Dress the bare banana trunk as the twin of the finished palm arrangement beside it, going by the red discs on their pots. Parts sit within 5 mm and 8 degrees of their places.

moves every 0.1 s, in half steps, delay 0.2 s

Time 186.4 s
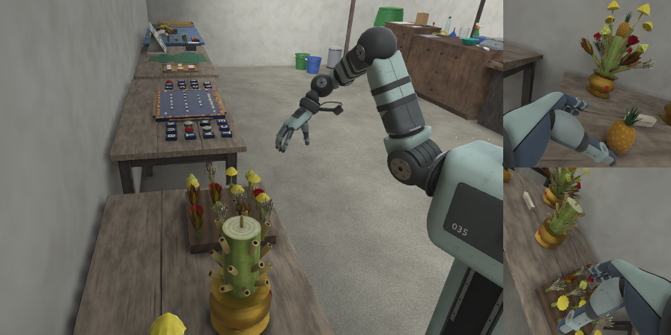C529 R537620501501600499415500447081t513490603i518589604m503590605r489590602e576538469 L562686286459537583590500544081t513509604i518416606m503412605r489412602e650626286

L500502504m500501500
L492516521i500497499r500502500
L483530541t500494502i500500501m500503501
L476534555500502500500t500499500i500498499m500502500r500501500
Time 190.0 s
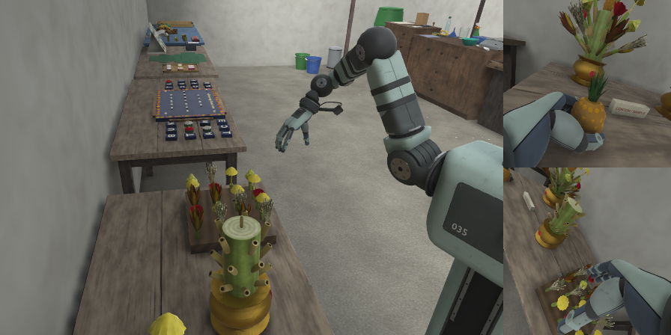C529 R537620501501600499415500447081t513490603i518589604m503590605r489590602e576538469 L551699309460538584590500543041t513484604i517428607m503433606r490430602e640634292

L494442513
L486434529498498499500
L475428548
L469426565
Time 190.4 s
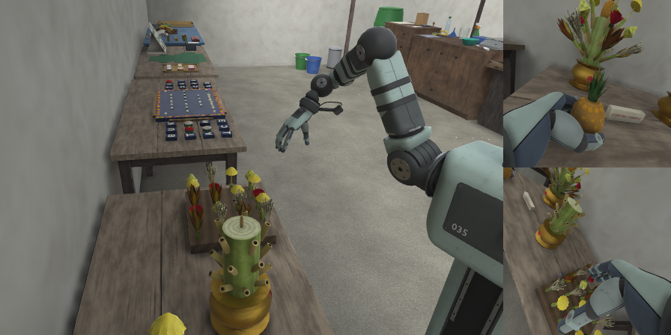C529 R537620501501600499415500447081t513490603i518589604m503590605r489590602e576538469 L550690311460538583590500544041t513483604i517428607m503433606r490431602e642625287

L465420579500504500500
L465418583
L468414582501506503500
L470414581501508503500e473468505
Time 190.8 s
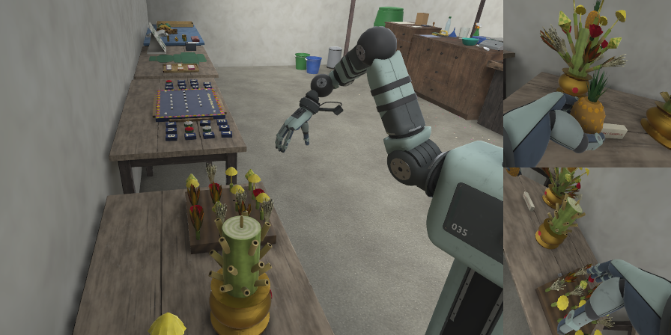C529 R537620501501600499415500447081t513490603i518589604m503590605r489590602e576538469 L542674326460538583590500543040t513483604i517428607m503433606r490431602e638614286

L469412583503510504500e467466509
L469412583503510504500e461462512
L467414584503510504500
L467418584501510503500
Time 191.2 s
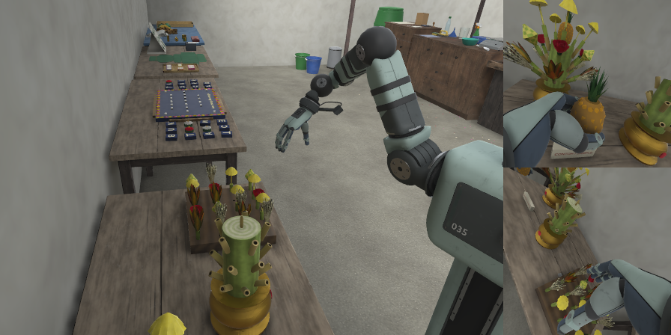C529 R537620501501600499415500447081t513490603i518589604m503590605r489590602e576538469 L535655344465536586593501538040t513483604i517428607m503433606r490431602e631606288

L466418586501510503500
L466418586503510504500
L461424586501510503500
L458426588501510503500
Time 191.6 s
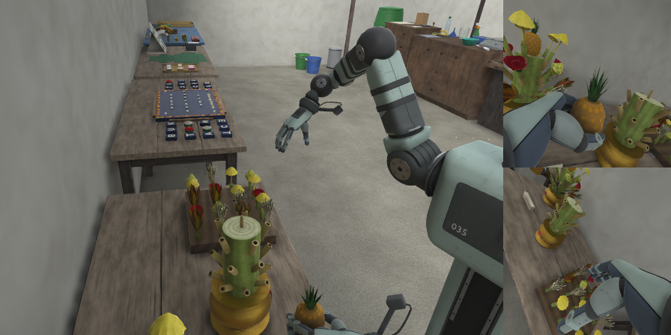C529 R536620501501600499415500447081t513490603i518589604m503590605r489590602e576538469 L527637363471535589595502531040t513483604i517428607m503433606r490431602e620597294

L455430589500508500500e439468558
L453434590500506500500e437472567
L450442591500504500500e441474574
L449450589498502499500e444478580
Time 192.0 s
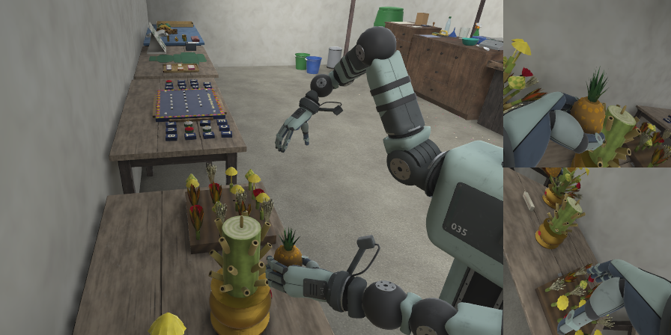C529 R536620501501600499415500447081t513490603i518589604m503590605r489590602e576538469 L516620385477534591597503523040t513483604i517428607m503433605r490431602e607590306

L448458582496500498500
L453470571497500496500
L459478563497498496500
L464486552
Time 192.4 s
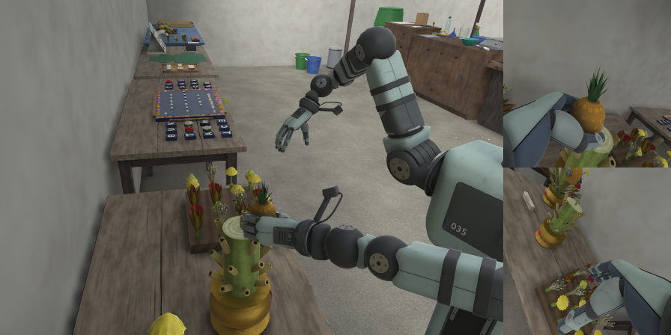C529 R536620501501600499415500447081t513490603i518589604m503590605r489590602e576538469 L504612403479536591598501522040t513483604i517428607m503433605r490431602e596586324

L473498538498498499500
L481508526498498499500t499483497i500503500m502513497r500503500
L490506513
hold
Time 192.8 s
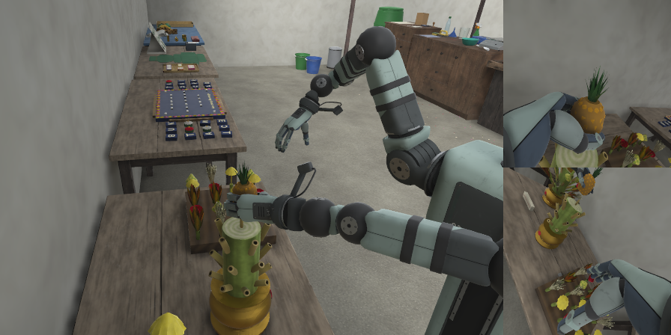C529 R536620501501600499415500447081t513490603i518589604m503590605r489590602e576538469 L497611412479538590597500523040t513483604i517428607m503433605r490431602e591586336

L504498497
hold
hold
hold
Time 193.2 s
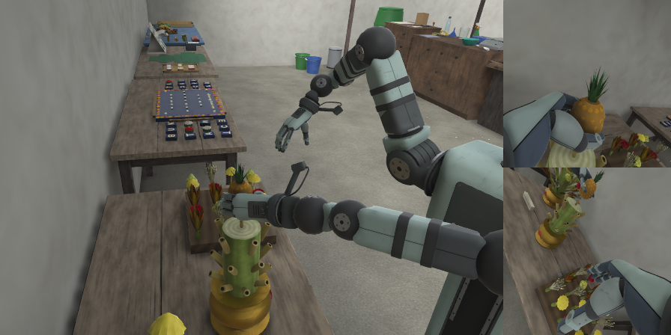C529 R537620501501600499415500447081t513490603i518589604m503590605r489590602e576538469 L496612413478538590597500524040t512483604i517428607m504433606r489431602e591586337

hold
L505498498
hold
Lt501483496i500502500
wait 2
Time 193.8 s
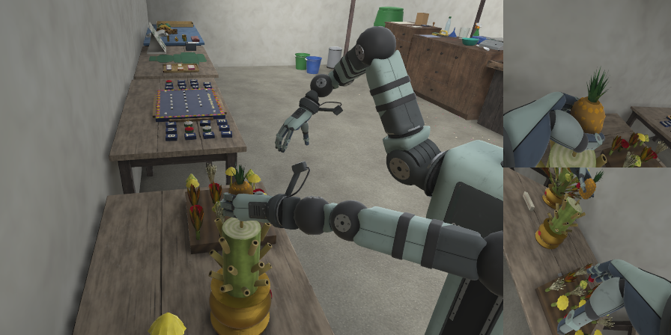C529 R536620501501600499415500447081t513490603i518589604m503590605r489590602e576538469 L496612413478538590597500524040t512483604i517428607m504433606r489431602e591586337

L505504503498500508500
L508510506499500517500
L506514505498500513500
L504514502
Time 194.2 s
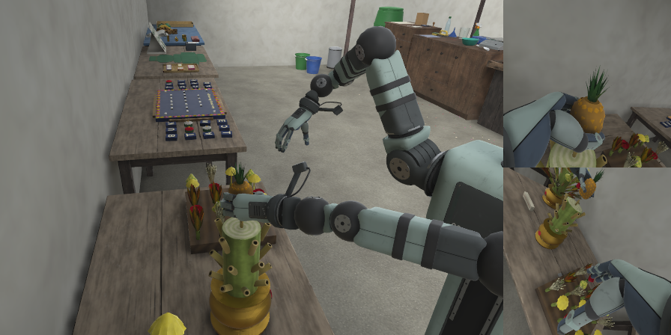C529 R536620501501600499415500447081t513490603i518589604m503590605r489590602e576538469 L497613414476537590597506524040t513483604i517428606m504433606r489431602e591588336

L504516502
L504518500
L504522497
L504528497
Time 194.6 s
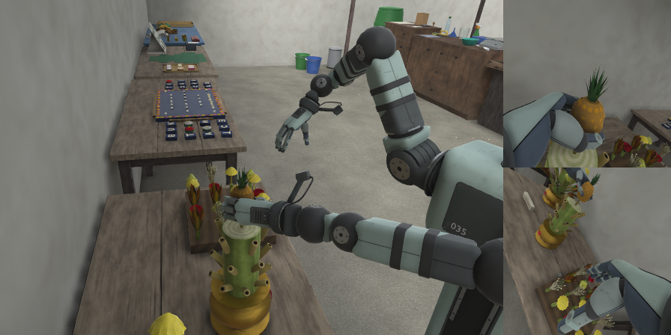C529 R536620501501600499415500447081t513490603i518589604m503590605r489590602e576538469 L497617414475537589597508524040t513483604i517428606m504433606r489431602e590590336

L503528499
L504524500t500487497m500510497
L504514500t500496499i500501500m500504499r500501500
Lt500501500i500499500m500499500r500499500
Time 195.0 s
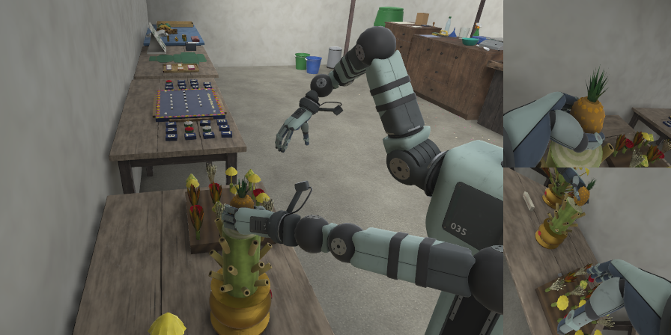C529 R536620501501600499415500447081t513490603i518589604m503590605r489590602e576538469 L497623414475537589597508524040t513483604i517428606m504433606r489431602e590594336

hold
Li500498500m500499500r500498500
Lt501500500m500499500
Lt500502500i500496500m500497500r500496500
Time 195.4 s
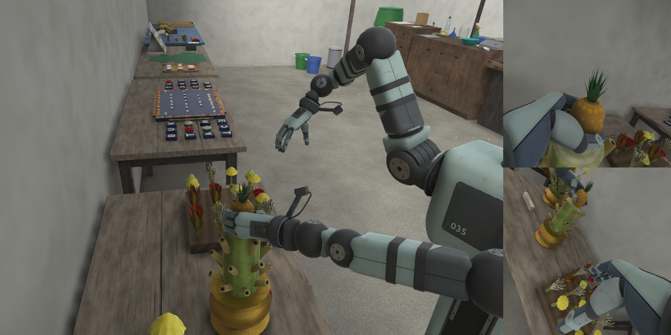C529 R537620501501600499415500447081t513490603i518589604m503590605r489590602e576538469 L497624414475537589597508524043t512485604i517427606m504432606r489430602e590594337

Lt500510500i500494500m500491499r500494500
Lt500516500i500489499m500491500r500493500
Lt500512500
hold
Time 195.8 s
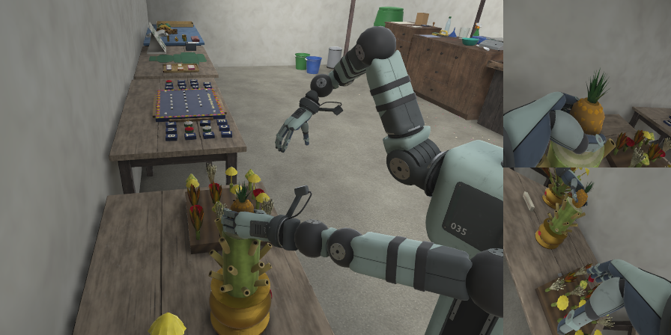C529 R537620501501600499415500447081t513490603i518589604m503590605r489590602e576538469 L497624414475537589597508524058t512493604i517420606m504424605r489424602e590594337

Lt500501500i500499500m499500500
Li500501500
Li500502500
Li501503500
hold
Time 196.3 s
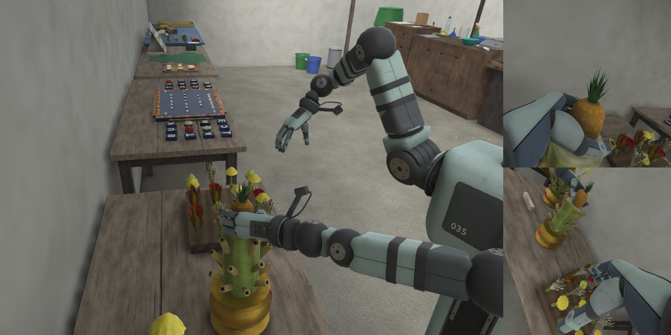C529 R537620501501600499415500447081t513490603i518589604m503590605r489590602e576538469 L497624414475537589597508524067t512499604i517416606m503422606r489422602e590594337

Li500502500
L504498495t500503500i500499500m500497500r500497500
L509490482t500507500i500495499m500493499r500493500
L515482465t500508500i500494499m500492500r500492500
L519476447i500497500
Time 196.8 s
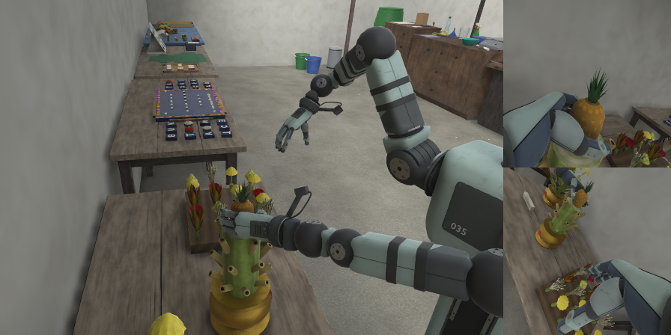C529 R536620501501600499415500447081t513490603i518589604m503590605r489590602e576538469 L497624413475537589597508524069t512500604i518417606m503421606r489421602e590594335

L522472435
L530472423497502496500i500502501e531476439
L537474413493502492500e540468435
L548478408486502482500e549450439
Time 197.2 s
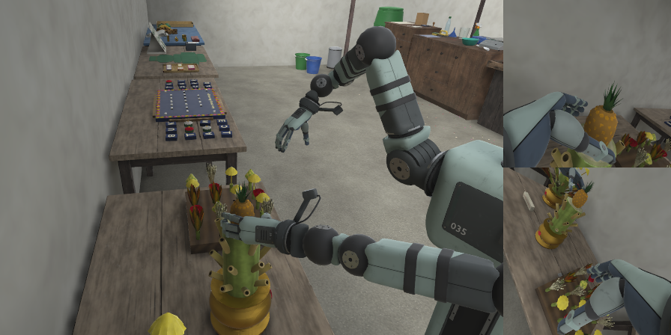C529 R537620501501600499415500447081t513490603i518589604m503590605r489590602e576538469 L501619401475537589597508524081t512507604i518413605m503414606r489414603e596588323

L561486405479504474500e556436447
L569490407475504473500e558436457
L570490405474502472500e561438465
L572490406474498475500e562442472
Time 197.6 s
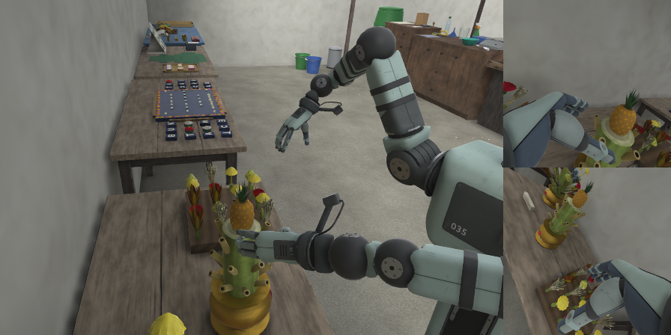C529 R537620501501600499415500447081t513490603i518589604m503590605r489590602e576538469 L512616381483551585598496522081t512507604i518414605m503414606r489414602e608576311

L570490409475496477500e560450477
L564492413479496479500
L558494419482496482500
L551496429486498487500
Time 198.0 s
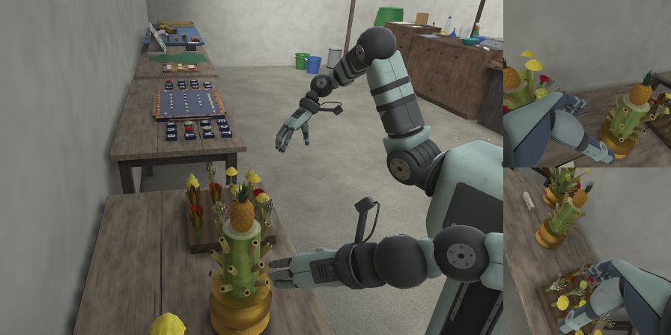C529 R537620501501600499416500447081t513490603i518589604m503590605r489590602e576538469 L527614360493567574595483526081t512507604i518414605m503414606r489414602e622565305

L542494440492498489500
L523496465
L509498486
L503498499
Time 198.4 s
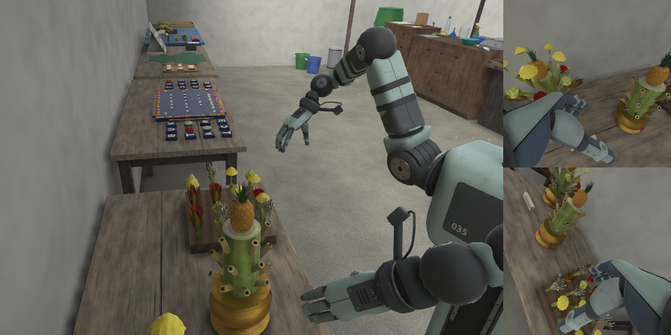C529 R537620501501600499416500447081t513490603i518589604m503590605r489590602e576538469 L537614346498573568593476529081t512507604i518414605m503414606r489414602e630562302

hold
hold
R504490500e498492499 L503490499e497494501
R504476500e498478499 L503476499e497480501
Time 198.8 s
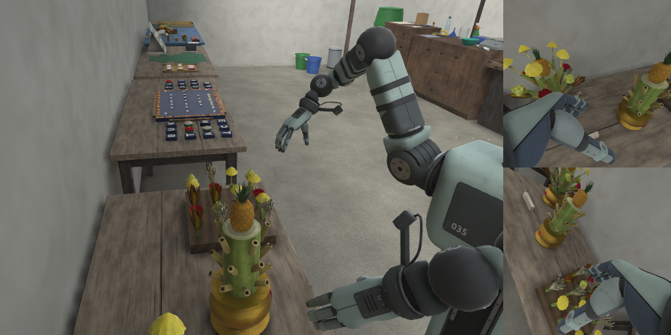C529 R536620501501600499415500447081t513490603i518589604m503590605r489590602e576538470 L537614346498574568593476529081t512507604i518414605m503414606r489414602e630562302

R503462499e500464500 L503464499e497466501
R503452499e502456496 L504452500e499458502
R503446499e504454495 L504446500e498454504
R504448500e504456497 L503448499e498456504
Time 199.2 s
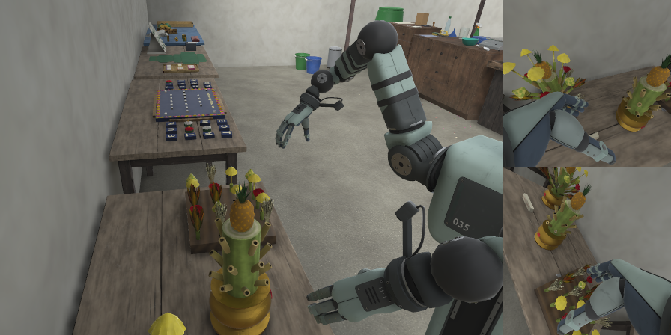C529 R536614501501600499416500447081t513490603i518589604m503590605r489590602e576531469 L537608345498573568593476529081t512507604i518414605m503414606r489414602e630555302

R503456499e498460499 L503458499e496460503
R503460499e497462501 L503462499e497462501
R503462499e497462501 L503464499e497462501
R503460499e498460499 L503462499e497462501
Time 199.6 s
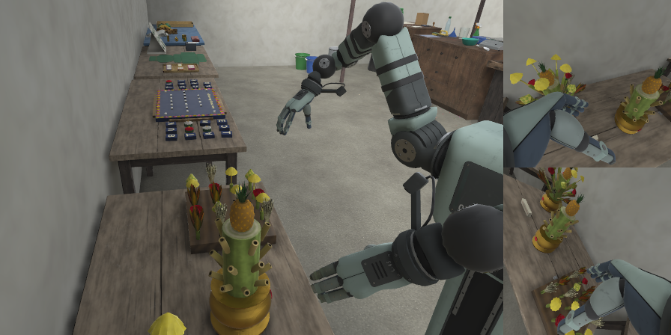C529 R537604501501600499416500447081t513490603i518589604m503590605r489590602e577522469 L537597345498573568593476529081t512507604i518414605m503414606r489414602e630545302

R504460500e498460499 L504460500e497462501
R504460500e497460501 L504458500e498462499
R503468499e493462501 L504466500e496464498
R503480499e492474503 L503482499e495476497
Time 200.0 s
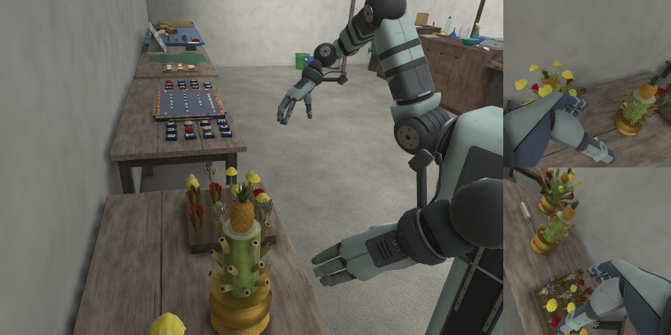C529 R537596501501600499415500447081t513490603i518589604m503590605r489590602e577513469 L537589345498574568593476529081t512507604i518414605m503414606r489414602e630537302

hold
R503498499 L503498499
hold
hold
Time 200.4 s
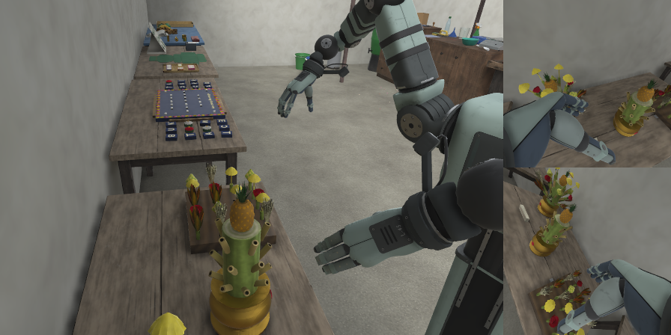C529 R537592501501600499415500447081t513490603i518589604m503590605r489590602e576510470 L537586345498573568593476529081t512507604i518414605m503414606r489414602e630534302

hold
B500499500
B500494499
B500487498
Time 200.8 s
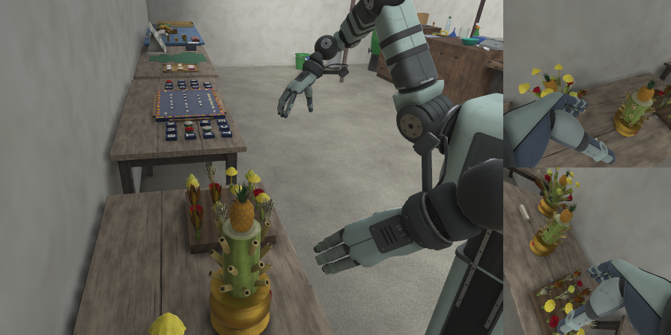C529 R537592501501600499415500447081t513490603i518589604m503590605r489590602e576510470 L537586345498573568593476529081t512507604i518414605m503414606r489414602e630534302

B499481498
B499475497
B499468496
B498462495
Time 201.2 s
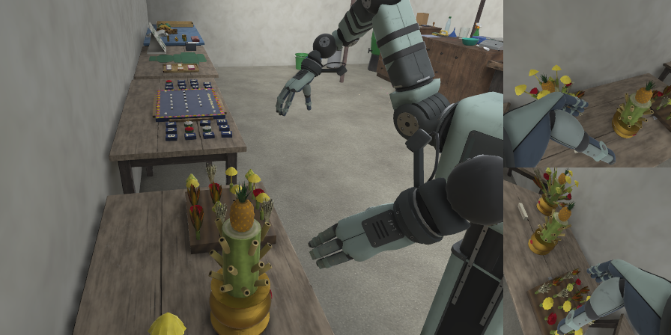C529 R534592506500600499415500447081t513490603i518589604m503590605r489590602e572510477 L534586351498573568593476529081t512507604i518414605m503414606r489414602e625534308

B498458495
B498454494
B498450493
B498445493
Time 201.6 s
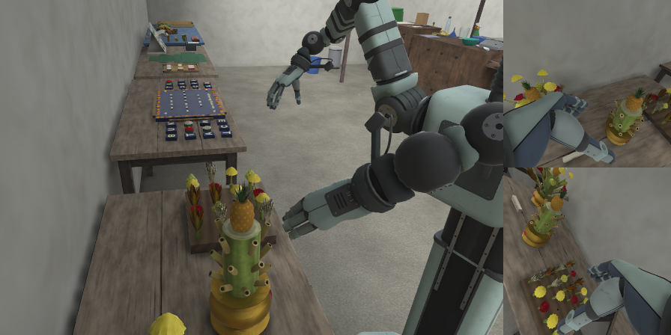C529 R527592523500600499414500448081t513490603i518589604m503590605r489590602e564510494 L524585368499573568593476527081t512507604i518414605m503414606r489414602e615534325

B498442493
B497441492
B497439492
B497437492
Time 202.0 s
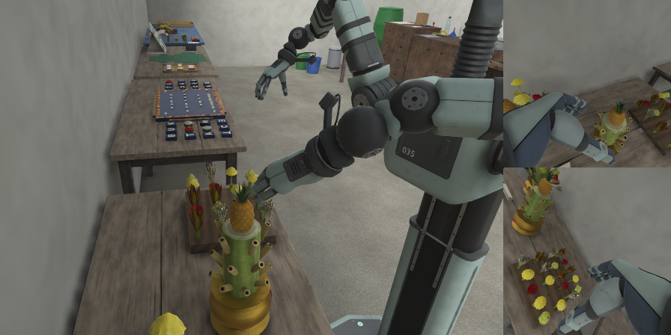C529 R517592547501600499413500450081t513490603i518589604m503590605r489590602e554510517 L511585392501573568594476525081t512507604i518414605m503414606r489414602e601534347

B497438492
B497438492
B498439492
B498441493
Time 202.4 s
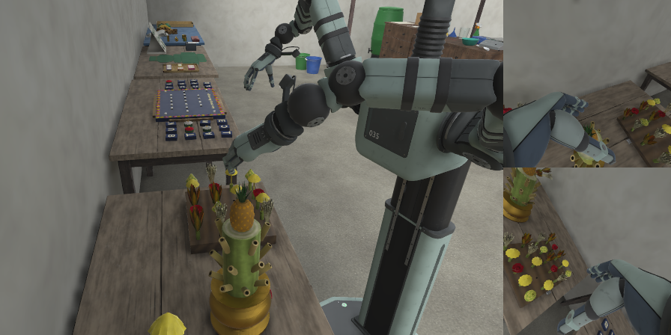C529 R508592574501600499412500452081t513490603i518589604m503590605r489590602e543510544 L498585419502574568594476523081t512507604i518414605m503414606r489414602e586534372

B498444493
B498447493
B498450493
B498454494
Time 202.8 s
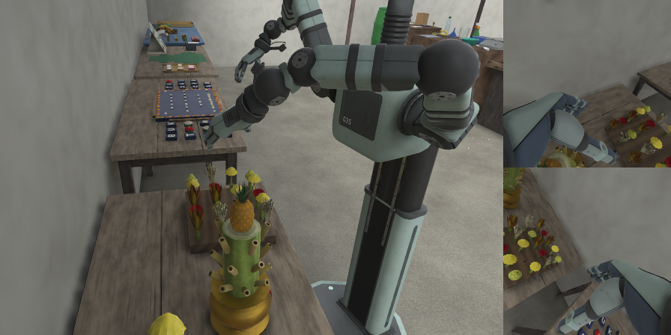C529 R499592600501600499411500454081t513490603i518589604m503590605r489590602e534510567 L485586445504574568595476521081t512507604i518414605m503414606r489414602e573534395

B498459495
B498465496
B499471496
B499476497
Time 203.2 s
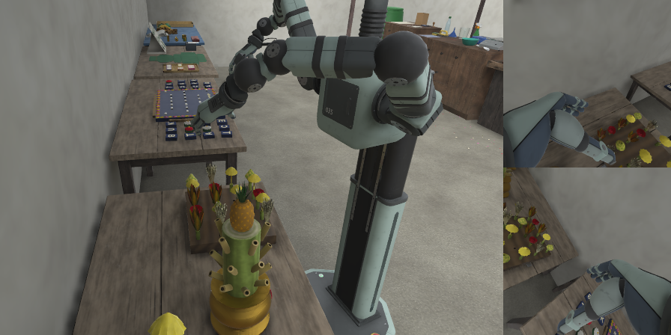C529 R492593619501600499410500456081t513490603i518589604m503590605r489590602e528510585 L476585464505574568595476519081t512507604i518414605m503414606r489414602e564534412

B499483498
B499490499
hold
hold
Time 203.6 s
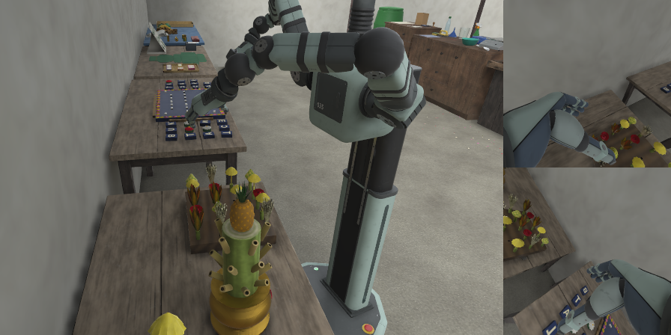C529 R490592628501600499410500457081t513490603i518589604m503590605r489590602e525510592 L472585474506574568595476518081t512507604i518414605m503414606r489414602e560534419

hold
hold
hold
hold
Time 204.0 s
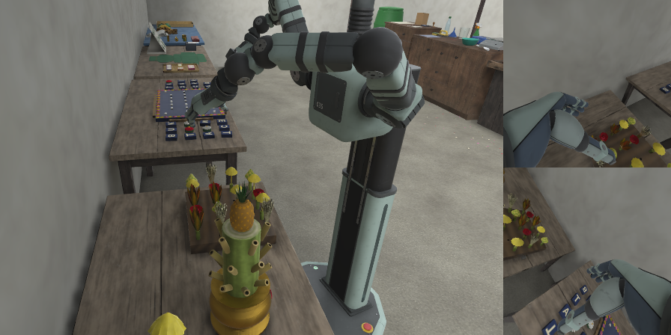C529 R490592628500600499410500457081t513490603i518589604m503590605r489590602e525510592 L472585473506573568595476518081t512507604i518414605m503414606r489414602e560534420

hold
hold
hold
hold
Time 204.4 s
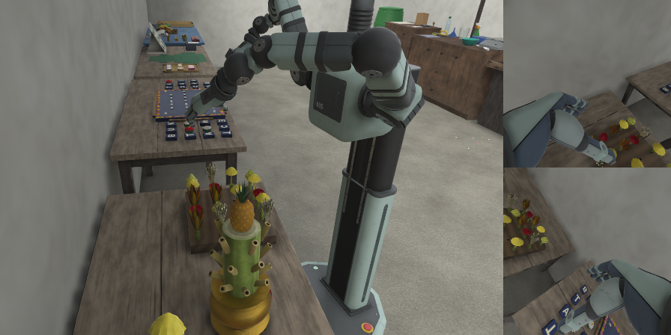C529 R490592629501600499410500457081t513490603i518589604m503590605r489590602e525510593 L472585474506574568595476518081t512507604i518414605m503414606r489414602e560534420

Li499499500m500506499r500501500
Lt500501500i497498499m500525494r500517499
Lt500502500i496497499m501544477r501540488
Lt500503499i496497498m502541463r502550463
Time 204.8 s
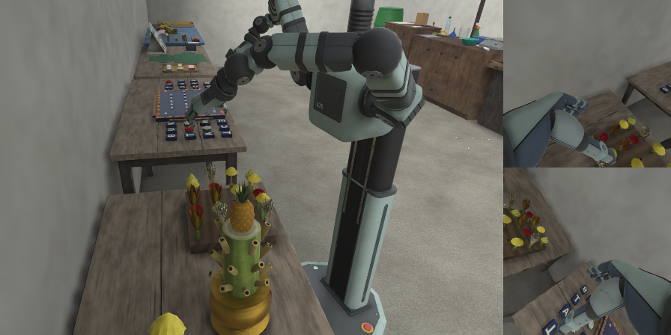C529 R490592628500600499410500457081t513490603i518589604m503590605r489590602e525510593 L472585474506573568595476518079t512507604i517414605m503417605r489414603e560534420

Li498497499m501525467r502535456
Lm500509480r502515465
Li499499500
Lm500501495
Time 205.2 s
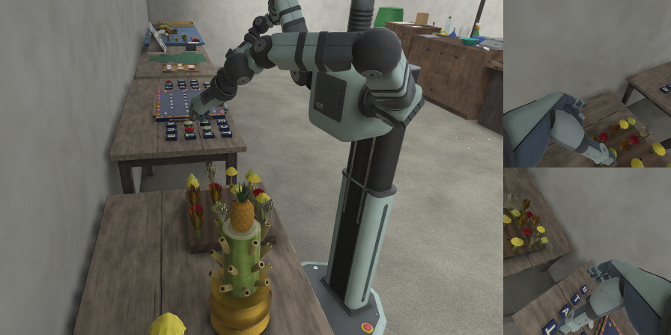C529 R490592629500600499410500457081t513490603i518589604m503590605r489590602e525510593 L472585474506573568595476518061t512510603i513411604m505462570r491466565e560534420

L503502499t500494501i499502500m500500496r500500498
L508522493503504504500t501491501i500505501
L511546485505506504500t500488501i500507501
L516570485506506505500t500488500i500509501
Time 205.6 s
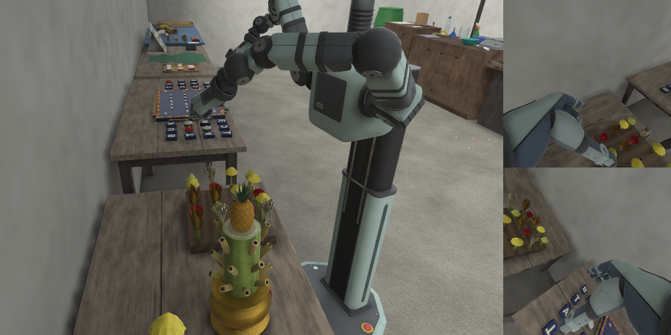C529 R490592629500600499410500457081t513490603i518589604m503590605r489590602e525510593 L472586474506573568596476518057t512508604i513413604m505463563r492467556e560535419

L520586490504504506500t500488500i500510500
L527602495504502506500t500488500i500511500
L531610495503500508500t500488500i500511500
L533614491501498507500t500493500i500511500
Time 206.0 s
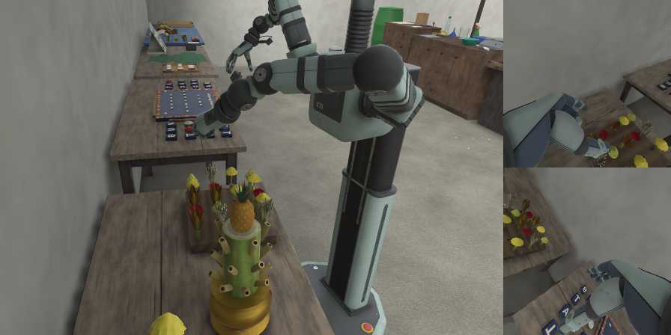C529 R490592628500600499410500457081t513490603i518589604m503590605r489590602e525510593 L475602471505571570597480513037t513493604i513424605m505463563r492466556e560545412

L532612489501494507500i500512500e505572471
L533616487503490508500t500499500i500505500
L529616485502486510500t500498500i500504500
L525616485504484511500t500497500i500503500
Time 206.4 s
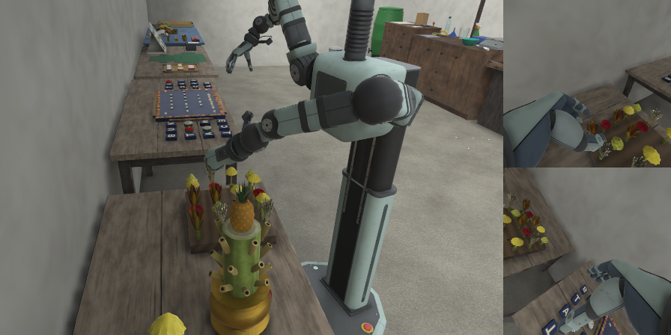C529 R490592629501600499410500457081t513490603i518589604m503590605r489590602e525510593 L482628470500571571598485516022t513485604i513437605m505463563r492466556e561560406

L519618487506484512500t500499500i500502500
L511614492507486512500t501492499i501508499m500500498r500500499
L504614495509488513500t500498500i500501500m501500500r500499500
L497606501511492514500t500494499i500506499m500500499r500500499
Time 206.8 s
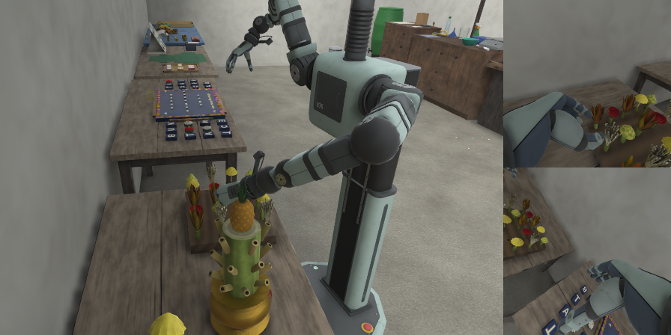C529 R490592628500600499410500457081t513490603i518589604m503590605r489590602e525510593 L486653467486568572596491526019t513483604i513439605m505463563r492466556e561579405

L493592510510494511500t499502500i499498500m500500501r500500501e492596531
L491578518509496509500
L489562523507498508500
L490546526504500506500
